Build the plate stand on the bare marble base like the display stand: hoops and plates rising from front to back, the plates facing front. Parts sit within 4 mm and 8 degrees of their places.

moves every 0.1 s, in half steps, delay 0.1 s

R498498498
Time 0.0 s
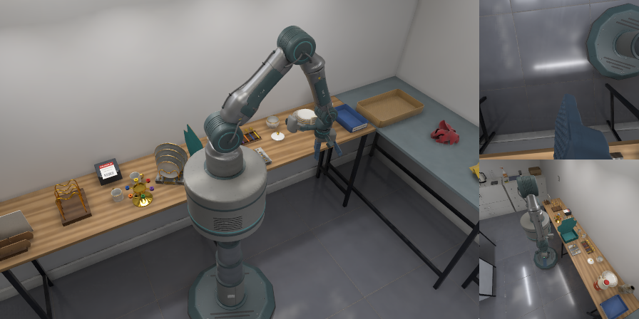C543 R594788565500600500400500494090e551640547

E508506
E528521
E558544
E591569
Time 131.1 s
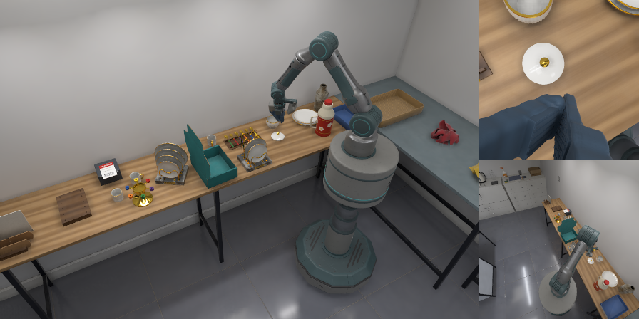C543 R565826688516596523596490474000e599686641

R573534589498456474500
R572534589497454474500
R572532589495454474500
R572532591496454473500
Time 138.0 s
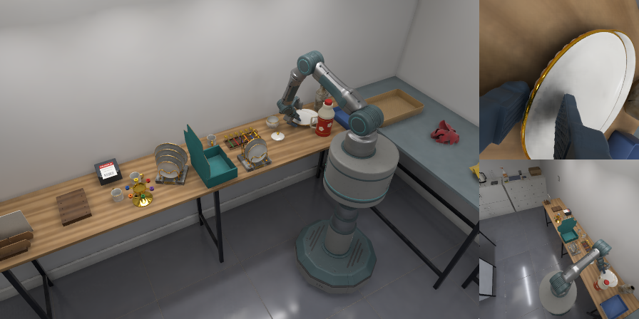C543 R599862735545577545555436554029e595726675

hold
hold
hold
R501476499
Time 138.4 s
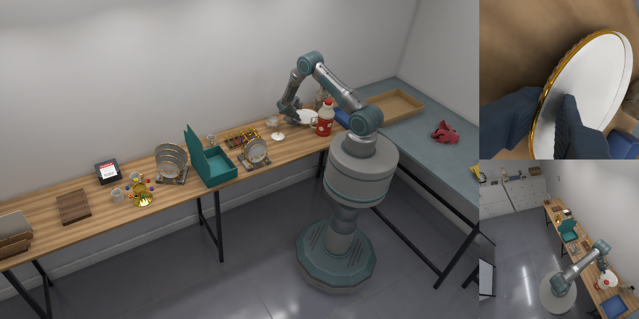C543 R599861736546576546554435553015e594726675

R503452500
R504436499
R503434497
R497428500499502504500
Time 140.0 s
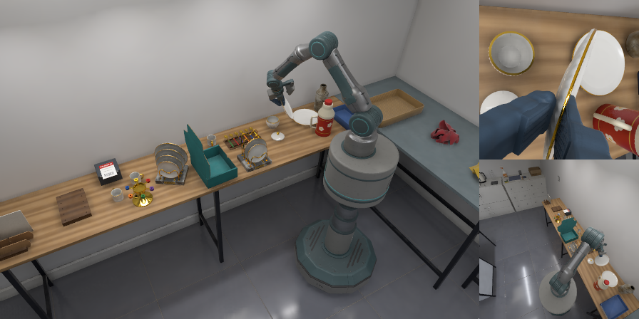C543 R566812710528589535595470502006e601687645

R443438406495544522500
R439436409495546522500
R438438412497546521500
R437440413497546521500
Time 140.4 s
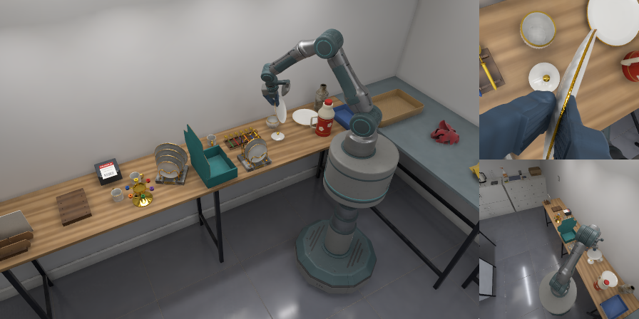C543 R554799690521595523595486472006e604680634

R435444411497546522500
R434450409495546522500
R435460408494548522500
R434472407494548523500
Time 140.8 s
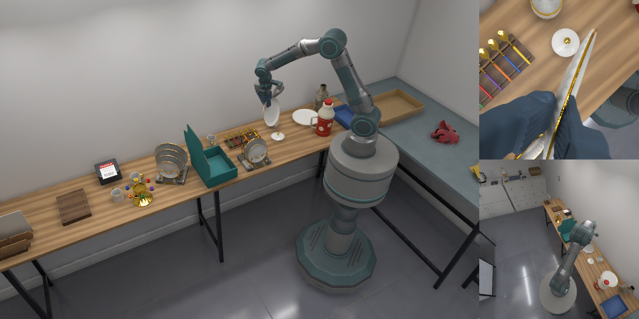C543 R540788672513598515581499442006e606677626

R438486409494548524500
R442500419496544521500
R452510432498538519500
R467516453498526513500
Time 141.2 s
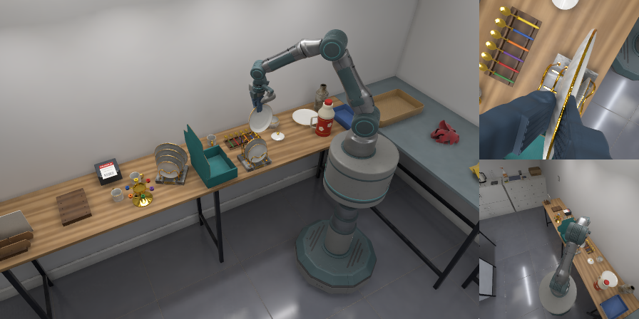C543 R526785653501600510557508418006e605675619

R483512474499516509500
R495506488
hold
hold
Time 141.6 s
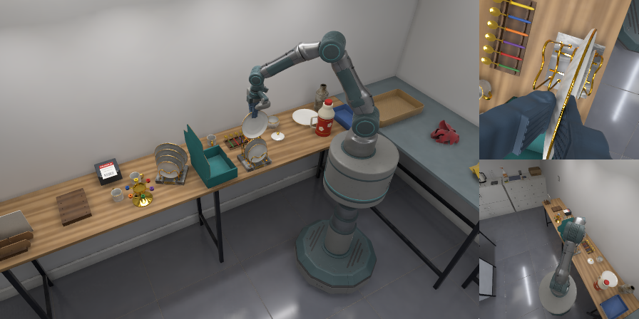C543 R521788646495599510544511411006e604676617

hold
hold
R504496502500502500500
R504496504
hold
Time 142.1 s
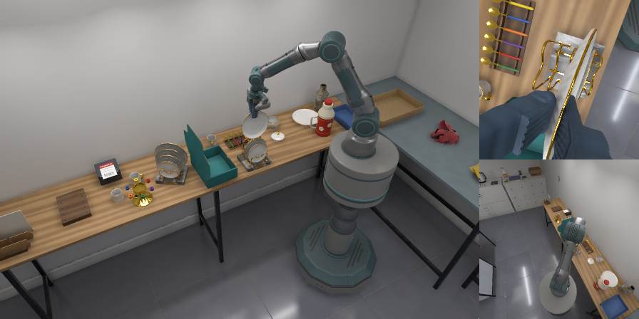C543 R521788646495599510544511411006e604676617

hold
hold
R492502521505500503500
R484510541511500505500
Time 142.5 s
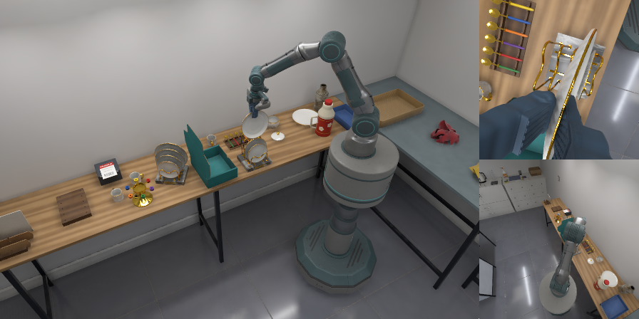C543 R521788647495599510544511411006e604676617

R486528538509500504500
R496542518505500503500
R502554501
R504556495
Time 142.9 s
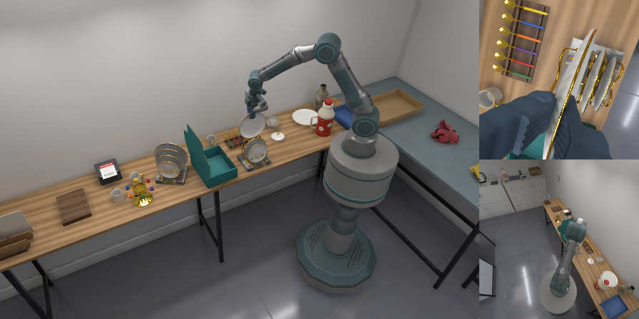C543 R518796653493599515543517411006e600679619

R505558494
R505556494
R506556492
R506556492
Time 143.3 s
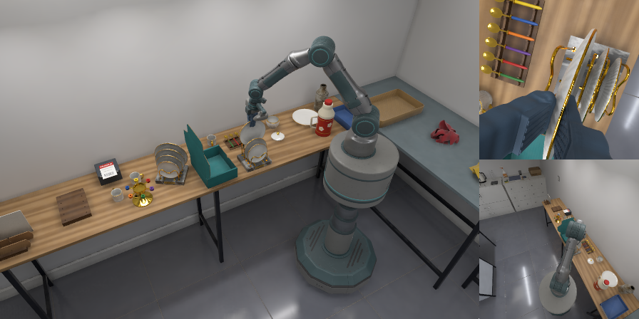C543 R519809652493599516543517412006e594683620

R508558493
R505556494
R506552496
R506544496
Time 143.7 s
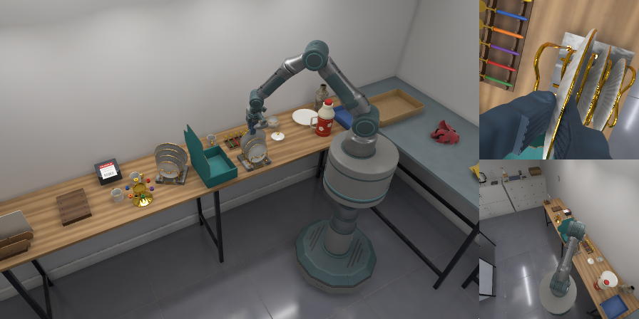C543 R519821651493599516543517412006e588688622

R504530497
R504518497
hold
hold
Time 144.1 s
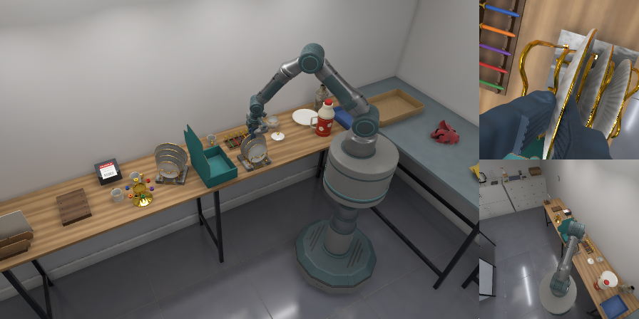C543 R520828650493599516543517412006e584692623

hold
R502498501500500500511
hold
hold
R504498500
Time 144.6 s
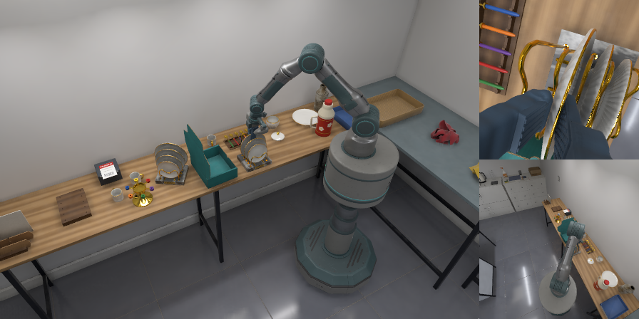C543 R520828650492598516543517412017e584692623

hold
hold
hold
R504474497
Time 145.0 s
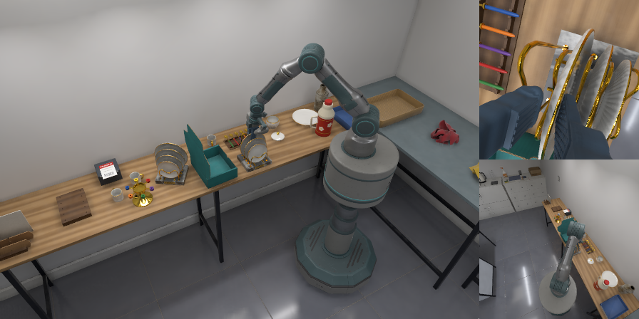C543 R520828650493598516543517412017e584692623

R505448494
R509428491500498500500
R512428495501496498515
R520438514502490496500
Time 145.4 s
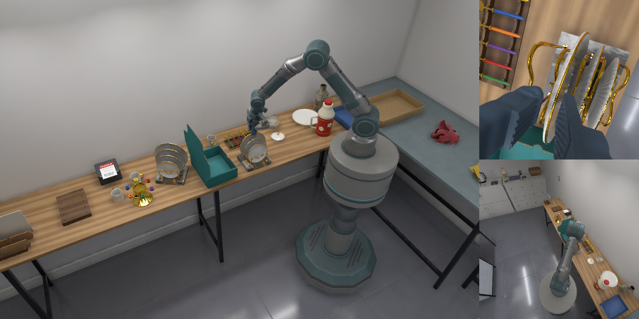C543 R521817649492598516544517412017e589687621

R532456539503482495500
R548478567503472490500
R559498586505462487500
R566514592503458485500
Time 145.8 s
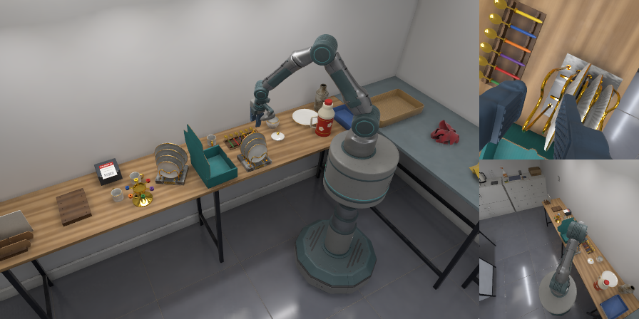C543 R528810659495598517558517421032e596682622

R571524591502456484500
R573532586501456484500
R573538583499456484500
R574542580498456484500
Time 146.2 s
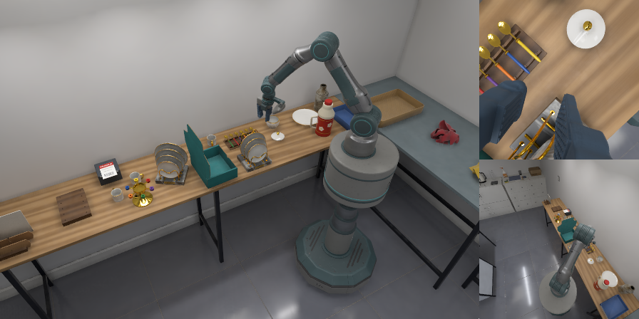C543 R542816678500599517582509443032e599683633

R574546578498456482500
R574546576498456483500
R573548575497456484500
R575548576496456482500
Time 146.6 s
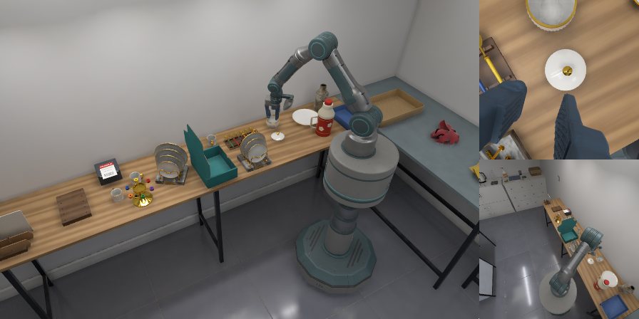C543 R557826695507599515596498472032e600688645

R576546577496458482500
R574546576496458484500
R575546575497456484500
R575546575496456484500
